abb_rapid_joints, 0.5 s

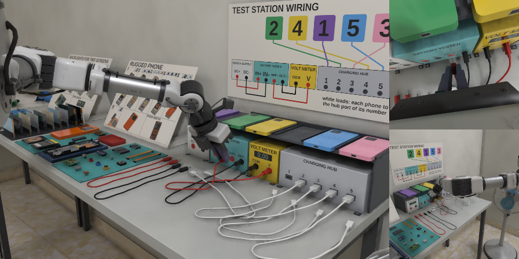R joints -44 89 103 96 -64 -52 -46, 879 -67 49, 52 -16 -84, -29 -96 0, 11. Torso joints 649. Camera -11 -479 407, 84 47 -27, 49 -87 -1
MoveAbsJ [-44.1,89.5,103.0,96.5,-64.4,-51.9,-46.3], vmax, fine, tool0;
g_MoveTo 11.2;
Set_torso [649.4];

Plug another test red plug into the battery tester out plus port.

MoveAbsJ [-43.9,88.9,103.2,95.7,-63.9,-51.5,-46.1], vmax, fine, tool0;
g_MoveTo 0.3;
